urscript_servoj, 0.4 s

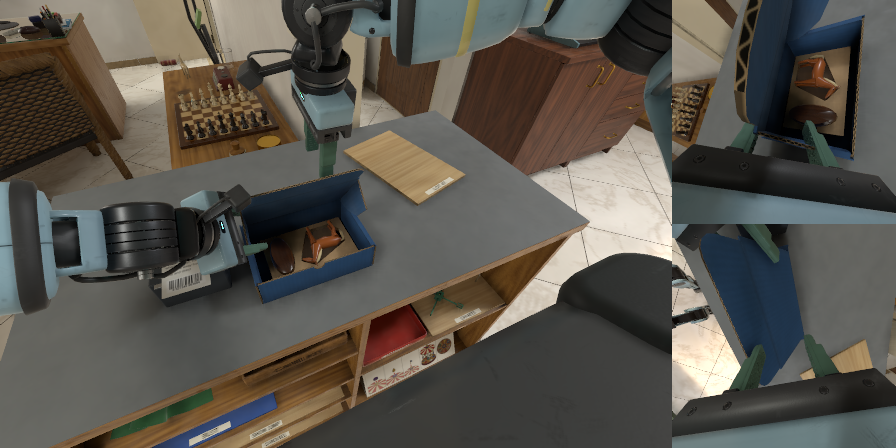R joints -40 147 69 95 -73 79 -31, 535 -171 1094, 14 0 -99, 99 -4 14, 55. L joints 124 21 -118 105 -131 29 13, 539 -44 976, 46 -57 -67, -82 1 -58, 55. Torso joints 452. Base. Head -24 47. Camera 160 -32 1366, 62 -28 -73, -41 -91 0
servoj([-0.7011, 2.5610, 1.2031, 1.6602, -1.2828, 1.3822, -0.5361]) # right
rq_move(128) # right
servoj([2.1573, 0.3626, -2.0573, 1.8346, -2.2889, 0.5111, 0.2201]) # left
rq_move(128) # left
set_torso([0.452])
set_base([0.000, 0.000, 0.0000])
set_head([-0.4199, 0.8201])

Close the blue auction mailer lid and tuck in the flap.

servoj([-0.7308, 2.5337, 1.1843, 1.7544, -1.3331, 1.3394, -0.4991]) # right
servoj([2.1565, 0.3630, -2.0567, 1.8338, -2.2922, 0.5100, 0.2194]) # left
rq_move(136) # left
set_base([0.000, 0.000, -0.0001])
